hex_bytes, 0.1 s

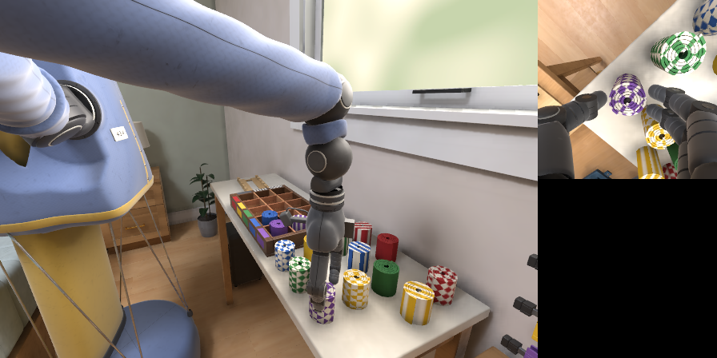R 96 365 418, 0 100 0, 38 0 93, 56, tips 0 -40 177, 15 38 178, -15 39 178. Base. Camera 434, -1 31 95, 100 3 0

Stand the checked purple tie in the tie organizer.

800800800800800800B0A8008228008007DF8008007DE800800800800
